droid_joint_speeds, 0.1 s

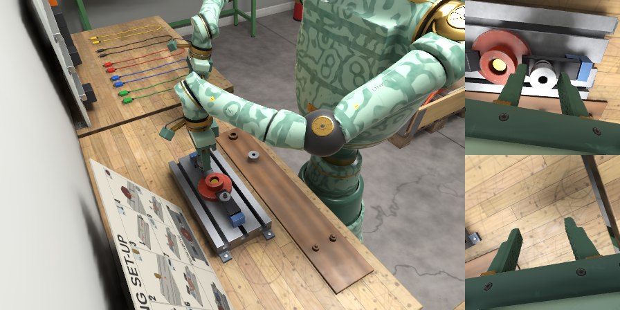R joints 53 71 -65 129 84 -97 -80, 392 -321 128, 30 -7 -95, -22 -98 0, 59. L joints 66 -2 -69 66 96 -119 -87, 487 -33 97, 0 0 -100, -13 -99 0, 43. Torso joints 423. Base. Camera 694 545 688, -33 -65 -69, -88 48 -3

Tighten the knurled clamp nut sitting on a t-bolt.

[0.00, 0.00, 0.00, 0.00, -0.01, 0.00, 0.00, 0.47, -0.07, -0.02, 0.09, 0.00, -0.07, -0.06, 1.98, 0.61, 0.002, 0.000, 0.000, 0.00]
